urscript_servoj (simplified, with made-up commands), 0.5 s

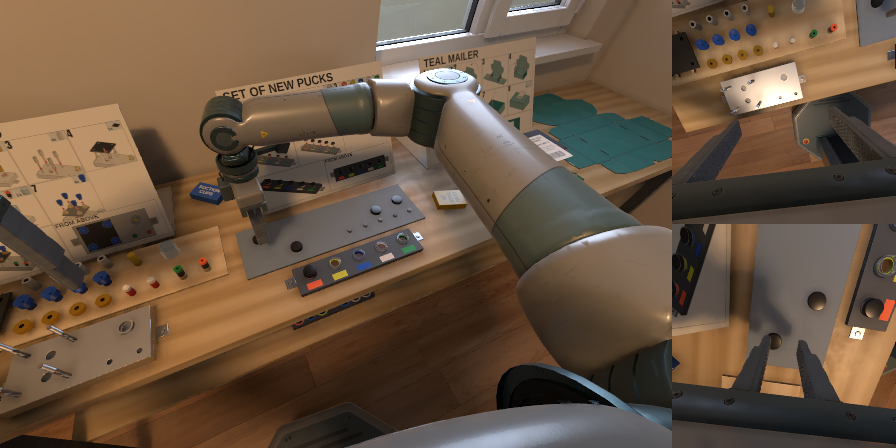R joints 87 14 -92 97 -93 88 -14, 568 21 815, -1 0 -100, -99 -12 1, 39. L joints 110 63 -80 136 116 -102 77, 388 296 1015, 0 0 -100, 0 -100 0, 128. Torso joints 593. Camera 129 -21 1315, 62 -19 -76, -29 -96 0
right: servoj([1.5261, 0.2402, -1.5996, 1.6890, -1.6145, 1.5391, -0.2449])
right: rq_move(178)
left: servoj([1.9140, 1.0926, -1.3934, 2.3665, 2.0322, -1.7850, 1.3386])
left: rq_move(0)
set_torso([0.593])

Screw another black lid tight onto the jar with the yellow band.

right: servoj([1.5034, 0.2101, -1.6196, 1.6216, -1.6454, 1.5082, -0.6326])
